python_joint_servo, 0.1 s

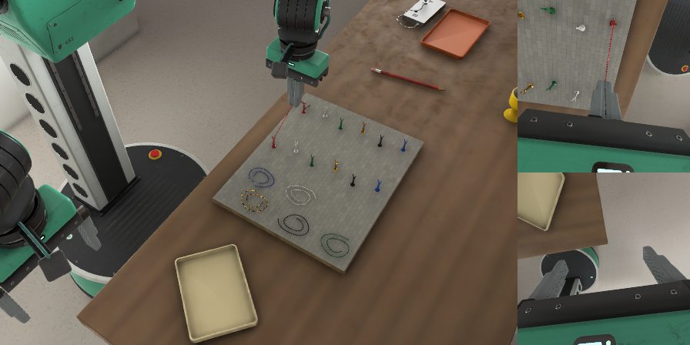R joints -28 126 17 105 118 -69 24, 530 -447 1059, 0 0 -100, 0 -100 0, 110. L joints 82 33 -87 105 84 -90 -19, 552 108 941, -1 0 -100, -100 0 1, 0. Torso joints 636. Camera 918 -534 1621, -37 51 -78, 83 56 -3
right.servo_j([-0.497, 2.193, 0.305, 1.831, 2.056, -1.196, 0.418])
right.gripper.move(0.110)
left.servo_j([1.434, 0.582, -1.515, 1.830, 1.462, -1.579, -0.324])
left.gripper.move(0.000)
torso.move(0.636)

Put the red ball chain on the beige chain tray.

left.servo_j([1.495, 0.576, -1.464, 1.835, 1.535, -1.649, -0.313])
